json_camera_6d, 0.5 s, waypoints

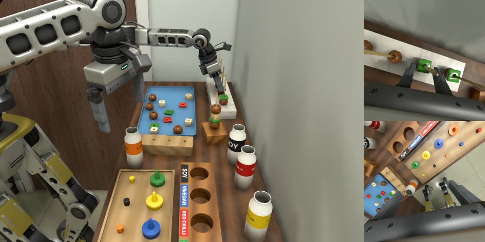R -124 -22 582, 3 80 60, -47 54 -69, 110. L 152 -142 1108, 39 76 52, 10 52 -85, 41. Base. Camera 551, 0 -85 -53
{"right": {"position": [-0.124, -0.022, 0.582], "rotation": [0.880, 0.263, -0.397, -0.475, 0.543, -0.693], "gripper": 0.110}, "left": {"position": [0.152, -0.142, 1.108], "rotation": [0.915, -0.381, -0.128, 0.099, 0.522, -0.847], "gripper": 0.041}, "base": [0.000, 0.000, 0.000]}

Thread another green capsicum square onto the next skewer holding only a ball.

{"right": {"position": [-0.124, -0.022, 0.582], "rotation": [0.879, 0.262, -0.397, -0.475, 0.542, -0.693], "gripper": 0.110}, "left": {"position": [-0.034, -0.085, 1.053], "rotation": [0.799, -0.346, -0.493, -0.284, 0.505, -0.815], "gripper": 0.041}, "base": [0.000, 0.000, 0.000]}
